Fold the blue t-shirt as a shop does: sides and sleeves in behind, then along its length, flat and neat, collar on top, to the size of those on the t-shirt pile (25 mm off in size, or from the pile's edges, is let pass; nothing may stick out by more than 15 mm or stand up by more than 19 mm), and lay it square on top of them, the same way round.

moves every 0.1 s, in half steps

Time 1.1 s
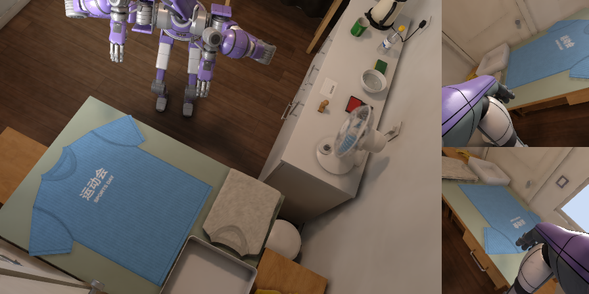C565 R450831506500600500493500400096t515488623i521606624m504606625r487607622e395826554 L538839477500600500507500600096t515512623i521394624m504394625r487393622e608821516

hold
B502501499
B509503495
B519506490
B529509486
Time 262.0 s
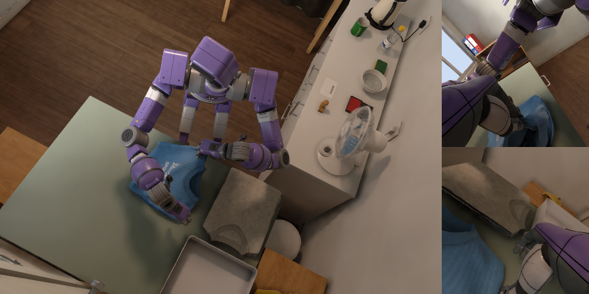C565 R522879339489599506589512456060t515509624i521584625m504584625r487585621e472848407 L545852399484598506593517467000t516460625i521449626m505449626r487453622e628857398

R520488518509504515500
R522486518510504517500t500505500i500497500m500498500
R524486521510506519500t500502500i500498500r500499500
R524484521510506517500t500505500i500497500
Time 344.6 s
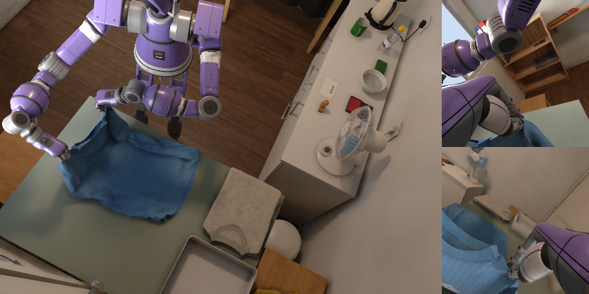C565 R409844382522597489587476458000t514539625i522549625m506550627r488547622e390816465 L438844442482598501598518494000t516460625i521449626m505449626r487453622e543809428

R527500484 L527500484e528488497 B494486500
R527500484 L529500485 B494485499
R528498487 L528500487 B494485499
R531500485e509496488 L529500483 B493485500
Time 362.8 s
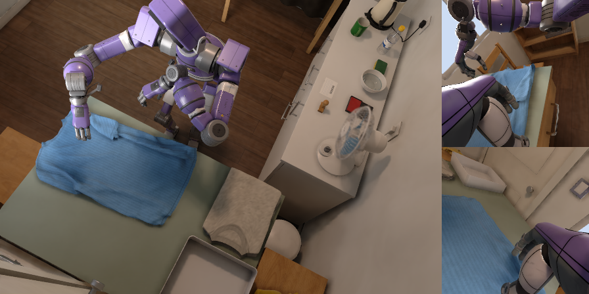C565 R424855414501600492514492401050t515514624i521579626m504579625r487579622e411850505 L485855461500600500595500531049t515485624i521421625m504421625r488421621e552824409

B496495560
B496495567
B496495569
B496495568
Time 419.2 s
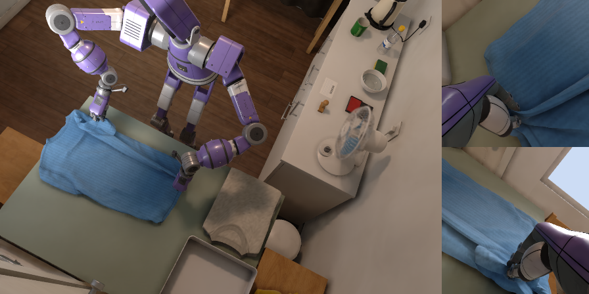C565 R429883446497600495457494410000t515541625i522553626m505553625r488547621e399779495 L525896380517592536540460582000t515452621i522442626m504445625r488451621e594826412

R477454477505500497500
R477454477504500499500
R477456476504500499500
R475458475504500499500e516454510
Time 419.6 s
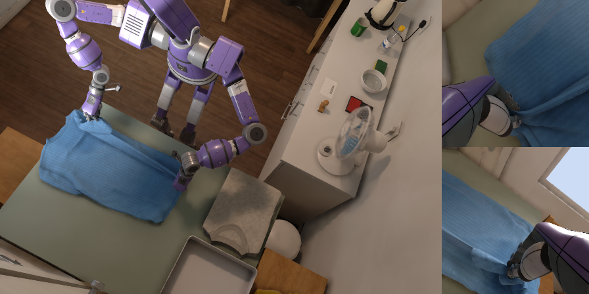C565 R424874442499600498457498410000t515541625i522553626m505553625r488547621e401769499 L525896380517592536540460582000t515452621i522442626m504445625r488451621e594826412

R475458475504500499500e512462516
R476470471504496499500e508478510
R477486467505494497500e504490499
R475490462505492497500e504496493
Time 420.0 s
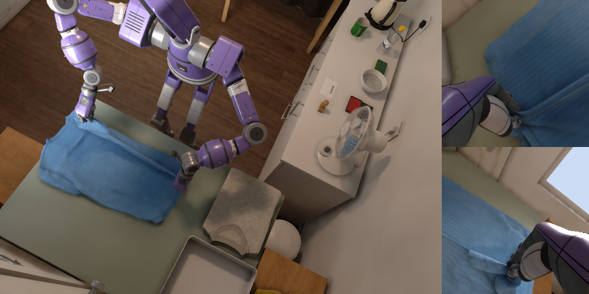C565 R419868436501600501459501409000t515541625i522553626m505553625r488547621e403763501 L525896380517592536540460582000t515452621i522442626m504445625r488451621e594826412

R475492462504492499500e505496489
R475492462504492499500e506496483
R478492465504494499500e507496481
R485494478502496499500e505496489
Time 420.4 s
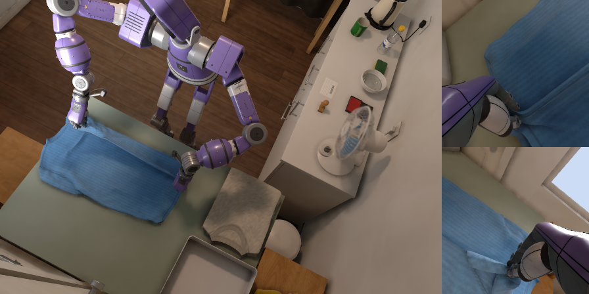C565 R414866428502600505464505407000t516541625i522553626m505553625r488547621e404762498 L525896380517592536540460583000t515452621i522442626m504445625r488451621e594826412

R496500493500498500500e501500496
hold
hold
hold
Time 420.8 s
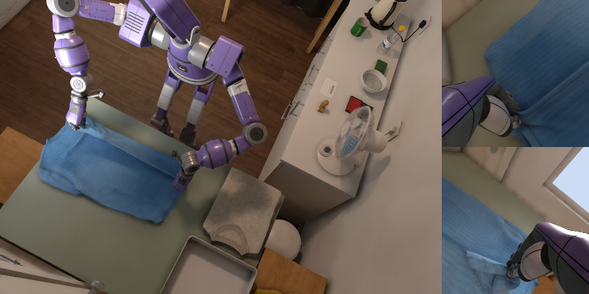C565 R413865427502600505465505406000t516541625i522553626m505553625r488547621e404762497 L525896380517592536540460583000t515452621i522442626m504445625r488451621e594826412

hold
hold
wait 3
R498520493504498499500e494516490
R495540488507496498500e491532477
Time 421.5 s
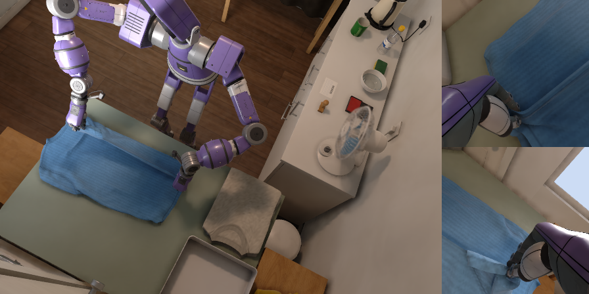C565 R413868426502600507466507406000t516541625i522553626m505553625r488547621e404763496 L525896380517592536540460582000t515452621i522442626m504445625r488451621e594826412

R494548484507496498500e490538475
R496546484507496498500e490542477
R498548485507494498500e492540475
R496546484507494498500e494540476
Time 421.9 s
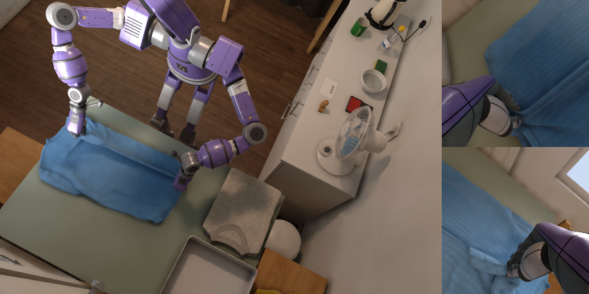C565 R412878423503599512470512406000t515541625i522553626m505553625r488547621e402772491 L525896380517592536540460583000t515452621i522442626m504445625r488451621e594826412

R495542480509494498500e503532466
R496536476509492496500e508524463
R496532474509490498500e515520458
R496530474509490498500e514520460
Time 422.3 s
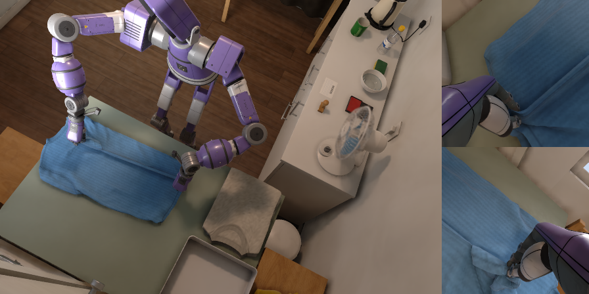C565 R412886419504598519476520405000t515541625i522553626m505553625r488547621e404777483 L525896380517592536540460583000t515452621i522442626m504445625r488451621e594826412

R496532474509490498500e514524462
R497530472509492498500e510532468
R498528468509492498500e504544476
R498528467511490497500e504552478
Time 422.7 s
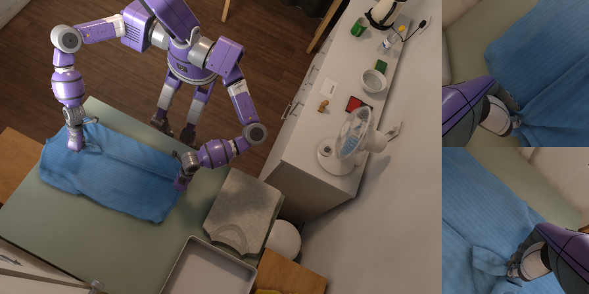C565 R411892413505596526482527405000t515541625i522553626m505553625r488547621e406784476 L525896380517592536540460582000t515452621i522442626m504445625r488451621e594826412

R496528466513490497500e503560482
R497526470513490497500t504536480i497475488m500491495e505560483
R498518483509494498500t502524489i498486494m500499498r499507502e505538489
Rt500497498i500508500m500512500r499518502e503510497
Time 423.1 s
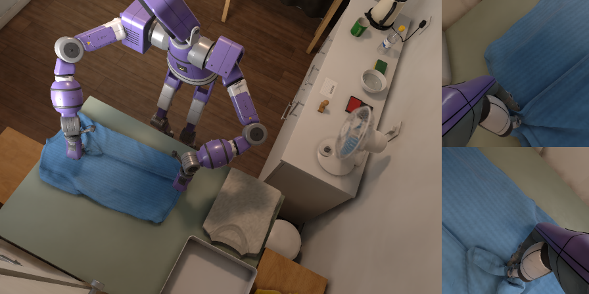C565 R411896408505594534488534407000t515541625i521554627m504554625r487551622e407795472 L525896380517592536540460583000t515452621i522442626m504445625r488451621e594826412

Rt500477500i500520500m500522501r500527501
R500502500t500473500i500523499r500520499
Ri499519498m500515500r501510498
Rt500491500i500508499m500506500r501506499
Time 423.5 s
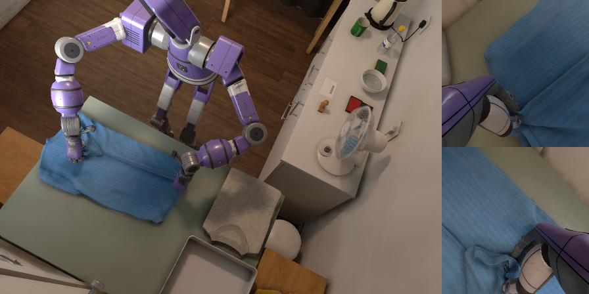C565 R411896408505594534488534407044t515517625i521577625m504576625r487573622e407796472 L525896380517592536540460582000t515452621i522442626m504445625r488451621e594826412

Rt500499500
hold
Ri500499500
R500496500
R498476499496504501500
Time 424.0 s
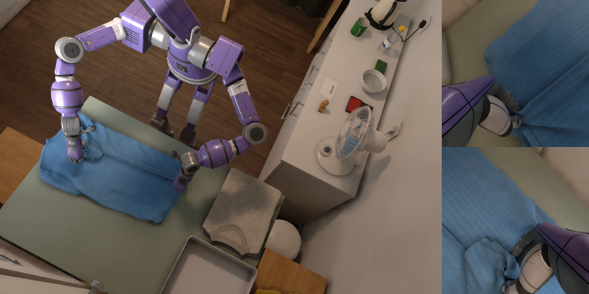C565 R411896408505594534488534407045t515517625i521577625m504577625r488577622e407795472 L525896380517592536540460582000t515452621i522442626m504445625r488451621e594826412

R497454497491508502500
R499442496489510501500
R496444499489510501500e486464529
R488452507487510503500e479476542
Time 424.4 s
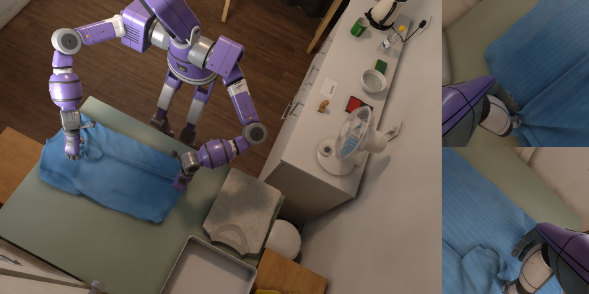C565 R410886407505596527481527406045t515517625i521577625m504577625r488577622e405787477 L525896380517592536540460582000t515452621i522442626m504445625r488451621e594826412

R481460518486512505500e478480546
R479462524486514505500
R479464526487514503500
R477464525487514503500
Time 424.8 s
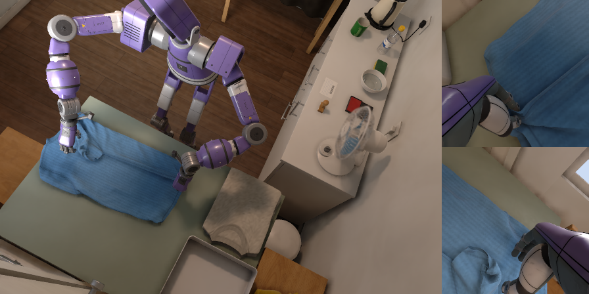C565 R406877411504599516472517406045t515517625i521577625m504577625r488577622e401782487 L525896380517592536540460582000t515452621i522442626m504445625r488451621e594826412

R479468524487514503500
R488480513
R497494505498504501500
hold
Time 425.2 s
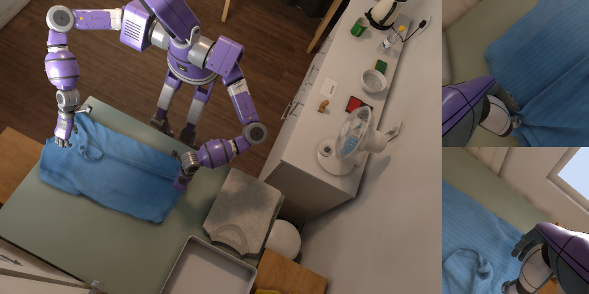C565 R403873414504599510466510407045t515517625i521577625m504577625r488577622e399781494 L525896380517592536540460583000t515452621i522442626m504445625r488451621e594826412

R501500498
hold
hold
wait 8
Re496510507
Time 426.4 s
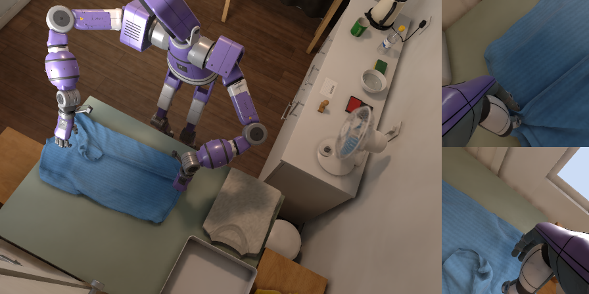C565 R403873414504599510465510407045t515517625i521577625m504577625r488577622e399781494 L525896380517592536540460582000t515452621i522442626m504445625r488451621e594826412

Re489528518
Re485542525
Re487544526
Re490542524
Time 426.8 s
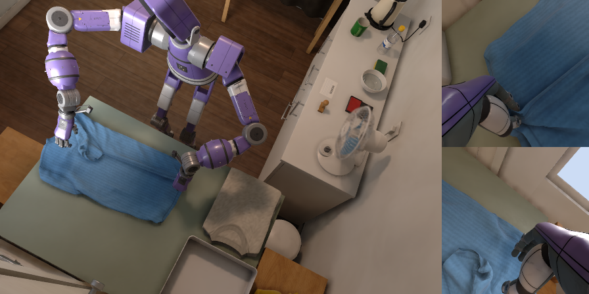C565 R403873414504599510465510407045t515517625i521577625m504577625r488577622e396788498 L525896380517592536540460582000t515452621i522442626m504445625r488451621e594826412

Re491544518
R499504502e492546516
Re495540519
hold
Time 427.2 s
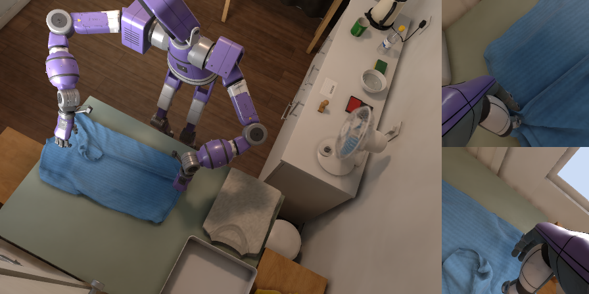C565 R403873414504599510465510407045t515517625i521577625m504577625r488577622e395797502 L525896380517592536540460583000t515452621i522442626m504445625r488451621e594826412

Re499514502
hold
hold
hold
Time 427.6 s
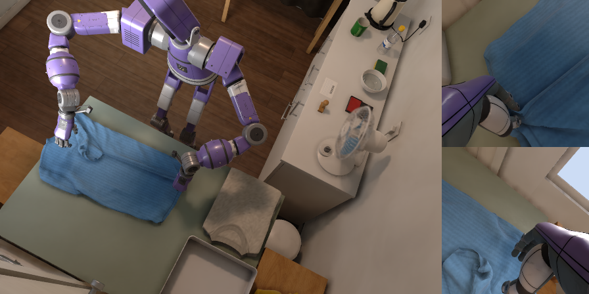C565 R403873414503599510465510407045t515517625i521577625m504577625r488577622e394799502 L525896380517592536540460583000t515452621i522442626m504445625r488451621e594826412

hold
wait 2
R498500501
R495498503499500502500
R486494507499500504500
